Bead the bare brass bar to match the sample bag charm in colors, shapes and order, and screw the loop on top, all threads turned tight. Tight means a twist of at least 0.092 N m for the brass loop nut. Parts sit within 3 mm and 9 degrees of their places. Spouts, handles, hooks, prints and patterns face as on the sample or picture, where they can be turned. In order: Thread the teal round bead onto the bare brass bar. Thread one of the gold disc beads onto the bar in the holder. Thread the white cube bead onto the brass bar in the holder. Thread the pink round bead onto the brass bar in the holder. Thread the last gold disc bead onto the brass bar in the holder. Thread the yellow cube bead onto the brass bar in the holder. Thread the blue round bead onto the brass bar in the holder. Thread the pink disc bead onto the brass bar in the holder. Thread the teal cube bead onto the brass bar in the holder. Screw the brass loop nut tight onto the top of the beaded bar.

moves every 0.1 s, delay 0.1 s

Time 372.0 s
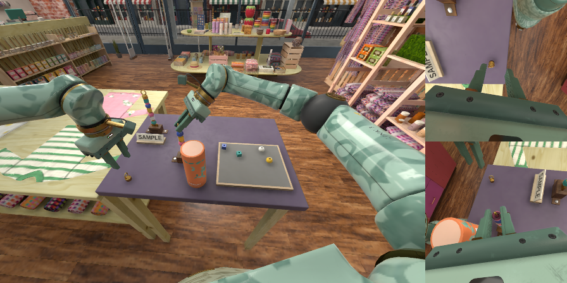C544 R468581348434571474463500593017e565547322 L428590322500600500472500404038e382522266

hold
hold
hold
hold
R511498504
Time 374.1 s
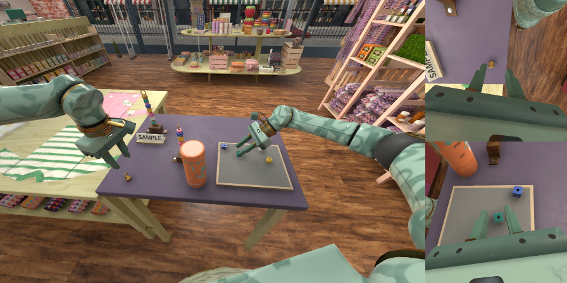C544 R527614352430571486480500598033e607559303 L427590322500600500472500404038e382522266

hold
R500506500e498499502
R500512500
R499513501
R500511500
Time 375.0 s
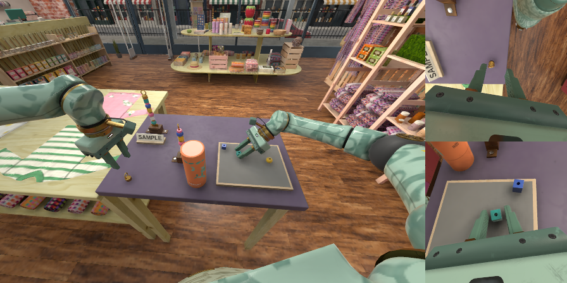C544 R526620353431571486480500598033e605561303 L427590322500600500472500404038e382522266

R500500499500500500482
R500499499
hold
R500499500
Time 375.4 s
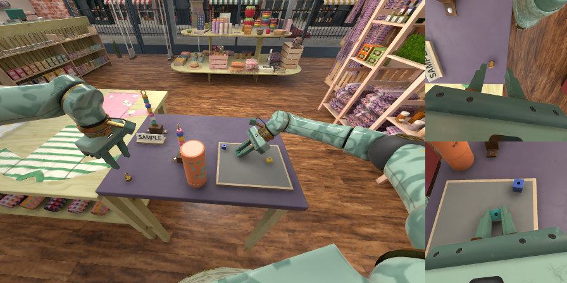C544 R526620353431571486480500598019e605561303 L428590322500600500472500404038e382522266

hold
R500499500500500500495
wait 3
R500488499
R499475499
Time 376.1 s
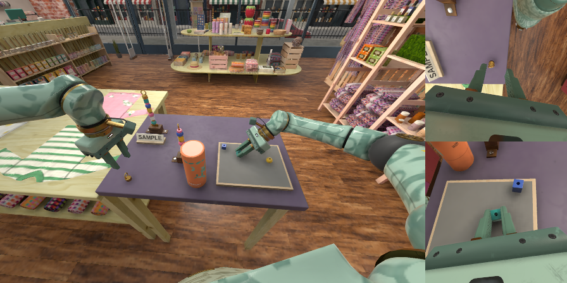C544 R526618353431571486480500598019e605560303 L428590322500600500472500404038e382522266

R495463498500499500500
R488457498500498500500
R477457497500496500500
R468461496500494500500
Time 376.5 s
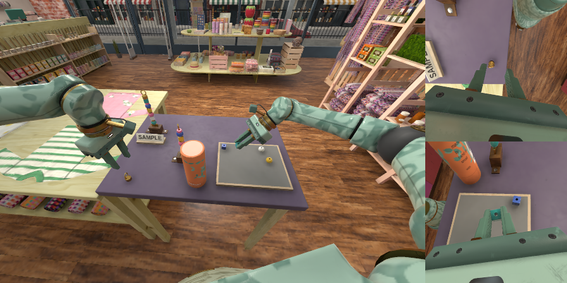C544 R521602352431571484478500598019e605554305 L427590322500600500472500404038e382522266

R463464496500494500500
R461465496500494500500
R460466495500494501500
R460466495500495501500
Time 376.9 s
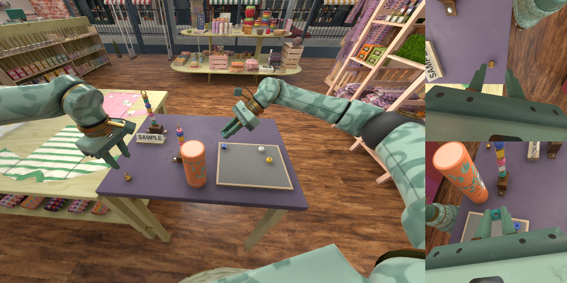C544 R505587351433571478469500595019e595549313 L428590322500600500472500404038e382522266

R460468495500495501500
R459469495500496500500
R458473495500498500500
R460477496
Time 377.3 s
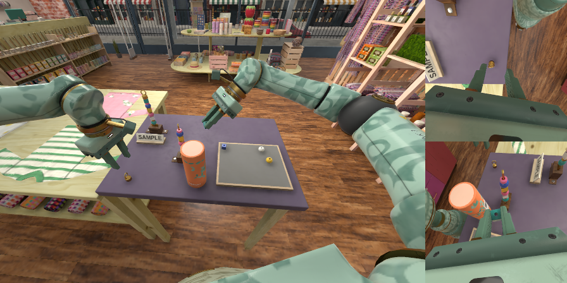C544 R488575349435571474464500593019e582544319 L428590322500600500472500404038e382522266

R467485496500500501500
R475491497
R486496498
hold
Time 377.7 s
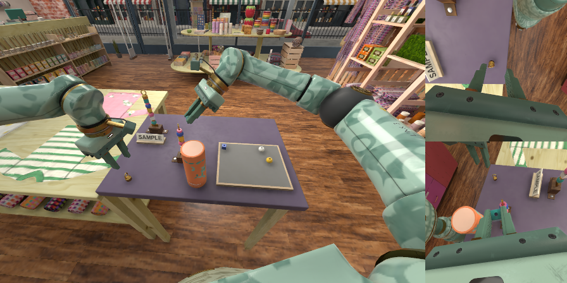C544 R477570348434571474464500593019e573542321 L428590322500600500472500404038e382522266

hold
R501499500
hold
R498499500
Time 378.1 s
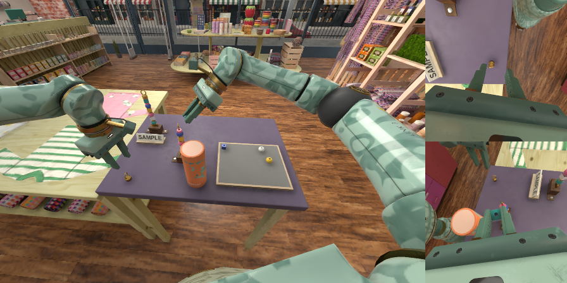C544 R477570348434571475464500593019e573542321 L428590322500600500472500404038e382522266

R488500499
R479500500
R478500500
R484501500
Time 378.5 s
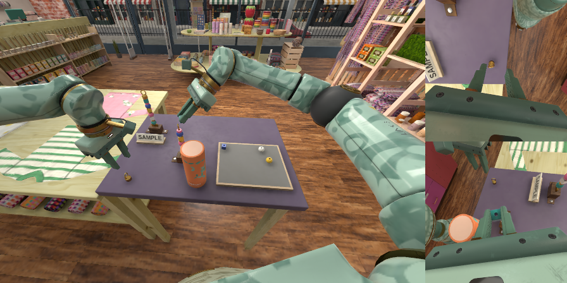C544 R470570348434571474464500593019e567541322 L428590322500600500472500404038e383522266

R492503500500500500500
R498504500
R500505499
R500507499
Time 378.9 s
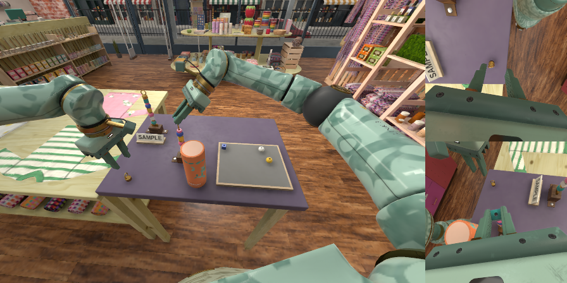C544 R468572348434571474464500593019e564542322 L427590322500600500472500404038e382522266

R500510500
R500511500
R501512499
R501511499
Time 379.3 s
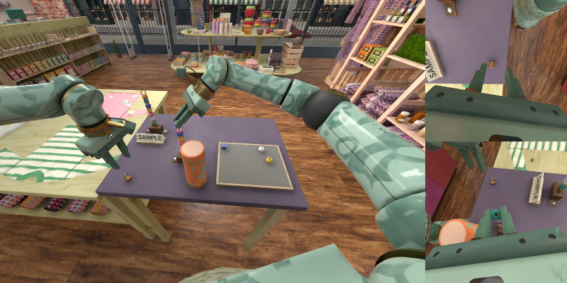C544 R468577348434571474464500593019e565545322 L428590322500600500472500404038e382522266

R500507500
R500503500500500500513
R500501499
hold
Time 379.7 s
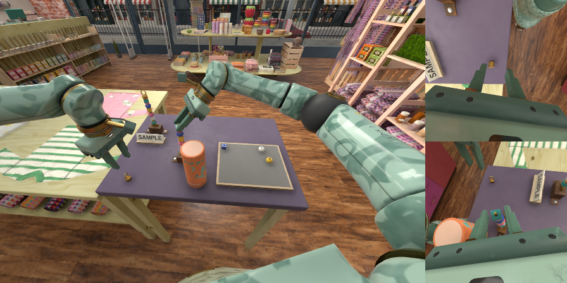C544 R468579348434571474464500593032e565546322 L428590322500600500472500404038e382522266

hold
hold
R510498503 L496508501500494500500
R522497508 L493516502500486500500
R535497512 L493517502500473500500
